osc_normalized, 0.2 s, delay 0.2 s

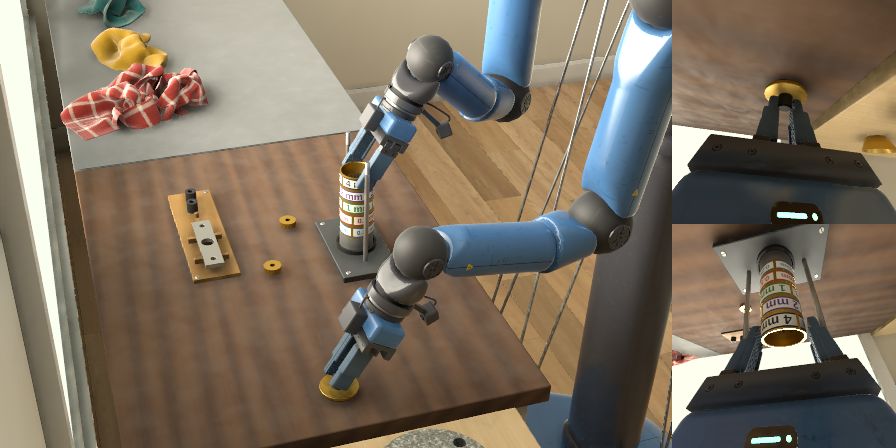R 421 -60 157, 52 -1 -85, 2 100 0, 63. L 564 272 31, 52 -1 -86, 2 100 -1, 19. Base. Camera 914 1334 1028, -26 -79 -55, -95 31 0

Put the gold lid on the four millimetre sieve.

[-0.104, -0.013, 0.081, 0.012, -0.003, -0.028, -0.34, -0.042, -0.062, 0.119, -0.001, 0.000, -0.014, 1.00, 0.000, 0.000, 0.000]
